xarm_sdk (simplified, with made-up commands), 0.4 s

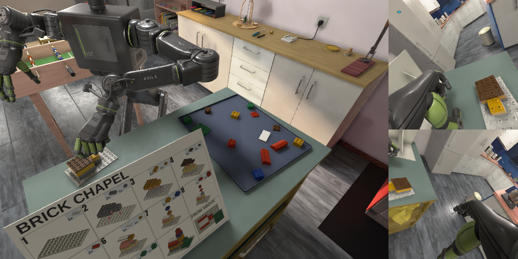R 379 -130 226, -1 0 -100, 100 0 -1, 96, tips 15 -12 123, 21 106 124, 4 106 125, -13 107 122, -28 104 102. L 507 189 118, 17 -5 -98, -96 21 -18, 27, tips 16 -18 107, 16 -77 108, 7 -43 74, -10 -41 66, -21 -39 60. Base. Camera 859 588 626, -71 -16 -69, -22 98 1
right.set_servo_cartesian([378.9, -130.2, 225.6, -179.7, 0.0, 90.0])
right.set_gripper_position(850)
right.move_thumb(14.9, -12.0, 123.1)
right.move_index(21.1, 105.6, 124.2)
right.move_middle(3.9, 106.3, 125.3)
right.move_ring(-12.5, 106.7, 121.6)
right.move_little(-28.2, 104.3, 102.2)
left.set_servo_cartesian([507.4, 188.9, 117.6, -169.6, -0.7, -102.5])
left.set_gripper_position(242)
left.move_thumb(15.9, -17.5, 107.0)
left.move_index(16.0, -76.5, 107.9)
left.move_middle(6.6, -43.2, 74.0)
left.move_ring(-9.6, -40.5, 65.9)
left.move_little(-21.4, -39.3, 59.8)
base.move(0.0, 0.0, 0.0)

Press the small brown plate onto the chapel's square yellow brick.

right.set_servo_cartesian([379.2, -130.1, 226.5, -179.7, 0.0, 90.0])
left.set_servo_cartesian([454.1, 273.1, 114.0, -171.4, -0.4, -89.0])
left.set_gripper_position(184)
left.move_thumb(15.6, -20.0, 105.7)
left.move_index(16.3, -72.3, 106.8)
left.move_middle(5.5, -43.2, 74.1)
left.move_ring(-10.6, -40.5, 65.9)
left.move_little(-21.4, -39.3, 58.9)
